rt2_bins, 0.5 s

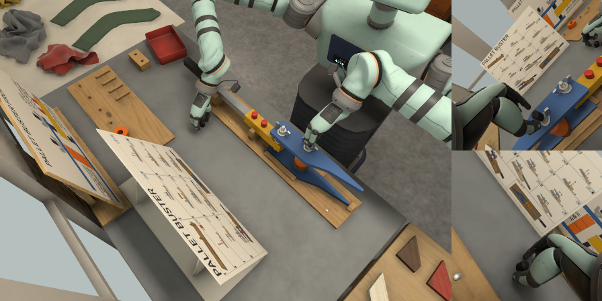R 556 -251 865, -3 2 -100, 100 9 -3, 16, tips 12 19 105, 13 60 106, 5 36 62. L 463 69 1020, 0 0 -100, -100 9 0, 15, tips 13 -20 105, 13 -58 106, 5 -37 62. Base. Camera 898 192 1669, -35 -35 -87, -69 73 -1

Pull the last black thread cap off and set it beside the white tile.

0 128 128 128 128 128 128 204 128 128 128 128 128 128 128 128 128 129 127 114 128 128 128 208 128 128 128 128 128 128 128 128 128 128 128 128
